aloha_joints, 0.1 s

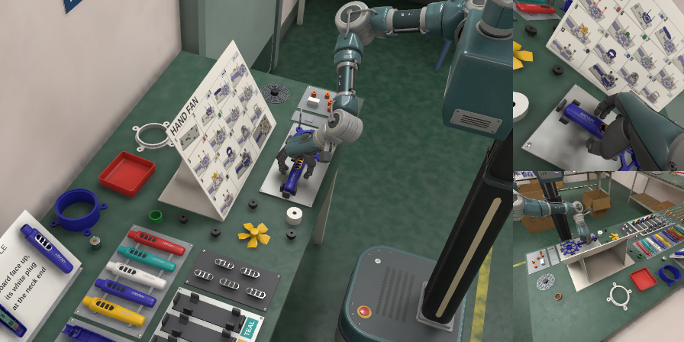R joints 70 11 -113 107 26 -84 112, 425 97 781, 0 0 -100, 100 0 0, 47, tips 15 16 124, 23 78 125, 6 77 125, -10 40 66, -21 39 59. Torso joints 709. Base. Camera 194 1232 1963, 20 -67 -72, -94 -34 5
[1.222, 0.193, -1.975, 1.860, 0.454, -1.464, 1.962, 0.49, 0.015, 0.016, 0.124, 0.023, 0.078, 0.125, 0.006, 0.077, 0.125, -0.010, 0.040, 0.066, -0.021, 0.039, 0.059, 0.709, 0.000, 0.000, 0.000]

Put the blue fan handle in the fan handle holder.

[1.222, 0.193, -1.974, 1.861, 0.454, -1.465, 1.962, 0.43, 0.015, 0.021, 0.124, 0.023, 0.074, 0.125, 0.006, 0.073, 0.125, -0.011, 0.040, 0.066, -0.021, 0.039, 0.059, 0.709, 0.000, 0.000, 0.000]
